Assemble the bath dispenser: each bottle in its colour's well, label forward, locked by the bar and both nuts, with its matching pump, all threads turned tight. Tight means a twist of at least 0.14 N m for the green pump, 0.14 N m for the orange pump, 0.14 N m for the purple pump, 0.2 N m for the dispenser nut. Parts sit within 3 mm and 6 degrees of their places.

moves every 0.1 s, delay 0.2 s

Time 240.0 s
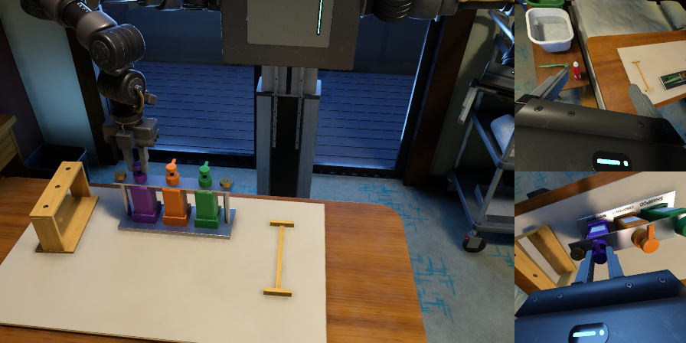C538 R433663460501600500599499485022e390572498 L616620436458564436415497553110e682584530

hold
hold
hold
R500498500
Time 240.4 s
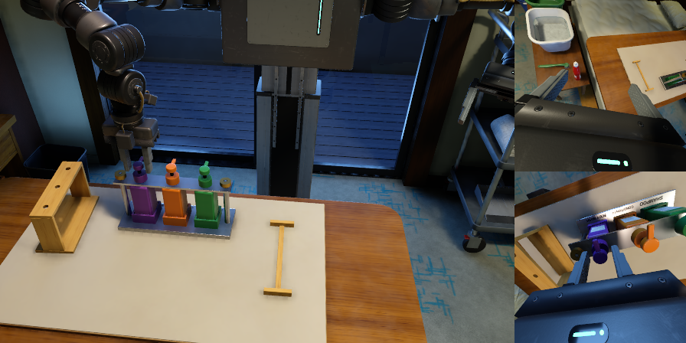C538 R433663460501600500599499484040e390572498 L616620436458564436415497553110e682584530

R500494500
R500488501499497501500
R501482502498494501500
R502477505497488502540e502476506
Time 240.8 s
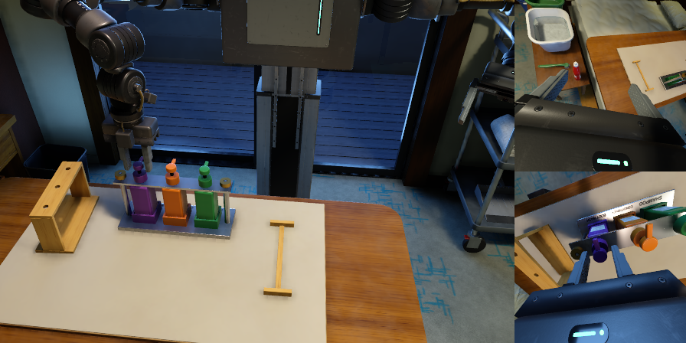C538 R433661460501600500599499484040e390571498 L616620436458564436415497553110e682584530

R503474508495481504500e502469509
R503473511494474505500e502470511
R504475513493471505500
R503476512493471505500
